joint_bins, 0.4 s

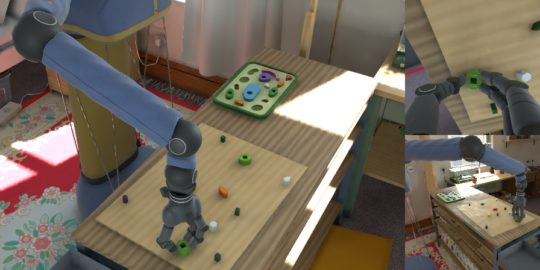R joints 96 52 -121 71 -66 12 38, 843 -607 39, 0 0 -100, 30 96 0, 28, tips 0 -25 176, 15 25 178, -15 25 178. Torso joints 787. Base. Camera 1455 -1329 1185, -47 62 -63, 79 61 1

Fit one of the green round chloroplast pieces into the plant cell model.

137 132 132 142 118 125 132 21 128 128 128 128 127 128 128 128 128 128 128 128 128
